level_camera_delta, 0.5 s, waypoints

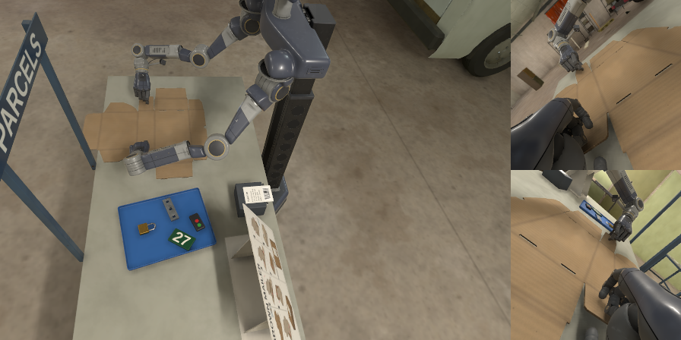R -377 1108 1170, 5 97 -25, 18 -25 -95, 27, tips 15 18 106, 16 77 108, 6 44 75, -10 40 66, -21 39 60. L -313 1107 821, -5 97 25, 18 25 -95, 27, tips 16 -18 106, 16 -77 107, 7 -44 74, -10 -40 66, -22 -39 60. Base. Camera 1117, 12 80 58, 99 -15 0

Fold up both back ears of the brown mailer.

R504496474501500501502t501499501i500500500m500500500r500500501l499500500 L495497526500500500501t501501499i500501500m500501500r500500500l500501500 B500500500
